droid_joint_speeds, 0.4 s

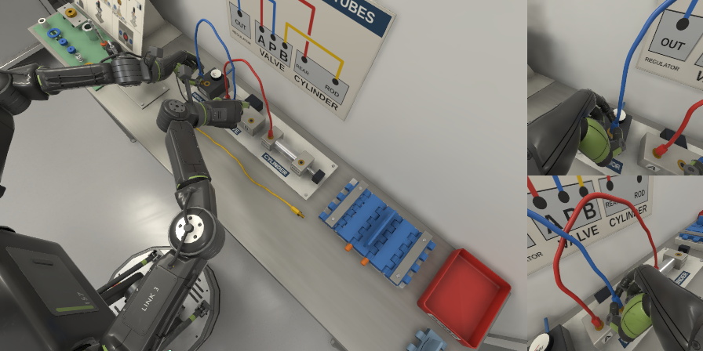R joints 92 -10 -97 55 -142 77 -33, 680 110 96, 61 40 -68, 55 -83 1, 1, tips 18 35 106, 19 57 107, 7 45 62, -10 43 56, -22 42 51. L joints 89 52 -90 88 50 -43 109, 679 245 96, 45 -57 -69, -79 -61 -1, 2, tips 19 -33 107, 19 -57 108, 7 -45 63, -10 -43 56, -22 -42 51. Torso joints 325. Base. Camera 363 -298 789, 28 25 -93, 69 -73 1

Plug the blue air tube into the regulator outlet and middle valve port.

[-0.04, -0.05, -0.03, -0.13, -0.08, -0.08, 0.09, 1.00, -0.005, -0.026, 0.020, -0.006, 0.020, 0.019, 0.000, 0.000, -0.002, 0.000, 0.001, -0.003, -0.001, 0.000, -0.002, -0.08, -0.04, 0.05, -0.07, -0.13, 0.09, 0.14, 1.00, 0.000, 0.000, 0.000, 0.000, 0.000, 0.000, 0.000, 0.000, 0.000, 0.000, 0.000, 0.000, 0.000, 0.000, 0.000, 0.000, 0.000, 0.000, 0.000]
